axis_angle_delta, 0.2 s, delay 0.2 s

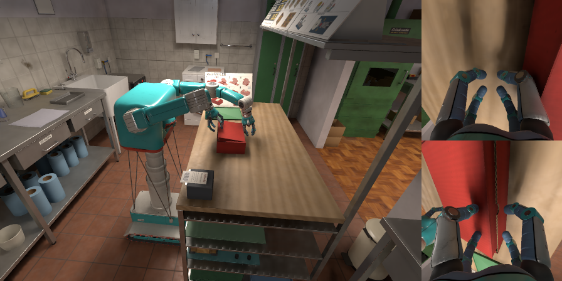R 429 21 101, 43 1 -90, -64 71 -30, 63, tips 0 -38 123, 36 0 123, 0 38 123, -37 0 123. L 640 86 35, 25 0 -97, -67 -72 -17, 30, tips 0 22 123, 22 0 123, 0 -22 123, -22 0 123. Base. Camera 479 -1111 688, -7 85 -52, 100 10 3

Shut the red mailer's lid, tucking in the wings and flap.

right position: 0.0 -0.4 -2.2; rotation: -0.10 1.00 -0.01 3.2; gripper: 6.9; thumb: 0.0 -0.3 0.0; index: 0.5 0.0 0.0; middle: 0.0 0.4 0.0; ring: -0.5 0.0 0.0
left position: 0.0 0.0 0.0; gripper: 3.0; thumb: 0.0 0.0 0.0; index: 0.1 0.0 0.0; middle: 0.0 -0.1 0.0; ring: -0.1 0.0 0.0
base: 0.0 0.0 0.0
